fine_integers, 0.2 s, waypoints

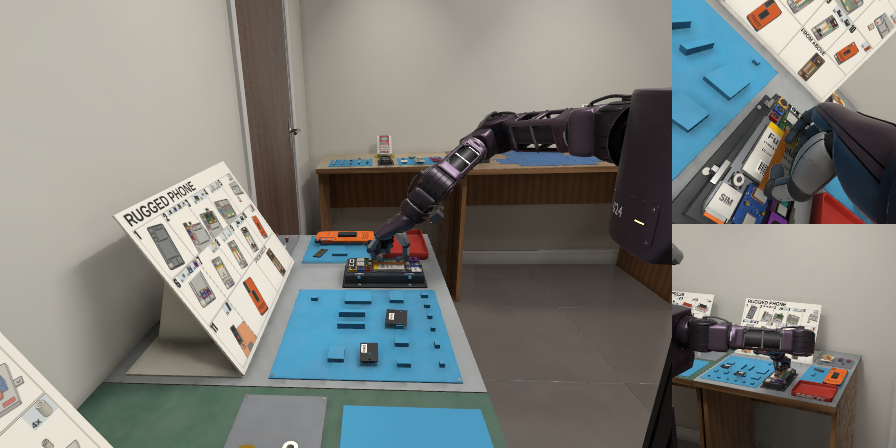R 478 -221 34, 2 0 -100, 100 10 2, 16, tips 14 19 91, 14 60 92, 5 36 62, -8 34 55, -18 33 50. Base. Camera 432 606 411, 18 -93 -32, -98 -18 -4
47812,-22060,3359,21041,23166,246,1650,1386,1882,9091,1395,5974,9162,528,3609,6184,-797,3402,5540,-1786,3313,4958,0,0,0

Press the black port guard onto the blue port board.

47823,-21805,3611,21035,23167,246,2207,1285,1482,9090,1293,6378,9197,527,3634,6161,-798,3404,5554,-1734,3300,4898,-16,-9,0
